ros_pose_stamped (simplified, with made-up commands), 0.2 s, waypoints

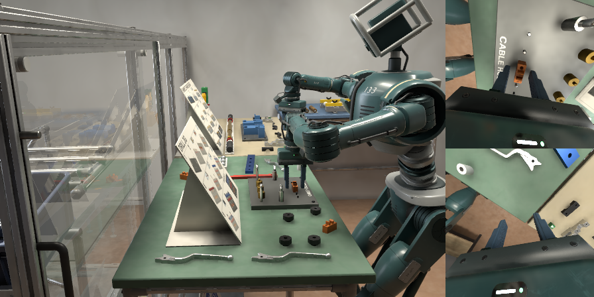R 300 -399 136, 0 -1 -100, 77 -64 1, 56. L 352 52 38, 0 -1 -100, 100 -1 0, 40. Base. Camera 546 1376 493, 3 -97 -24, -100 -2 -4
right_pose: {position: {x: 0.2999, y: -0.3991, z: 0.1357}, orientation: {x: 0.906, y: 0.422, z: 0.001, w: 0.004}}
right_gripper: {position: 0.0556}
left_pose: {position: {x: 0.3523, y: 0.0516, z: 0.0376}, orientation: {x: 0.710, y: 0.704, z: -0.001, w: 0.004}}
left_gripper: {position: 0.0400}
base: {forward: 0.0000, left: 0.0000, turn_left: 0.000}

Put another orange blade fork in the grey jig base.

left_pose: {position: {x: 0.3506, y: 0.0579, z: 0.0527}, orientation: {x: 0.710, y: 0.704, z: -0.002, w: 0.004}}
base: {forward: 0.0000, left: 0.0001, turn_left: 0.000}
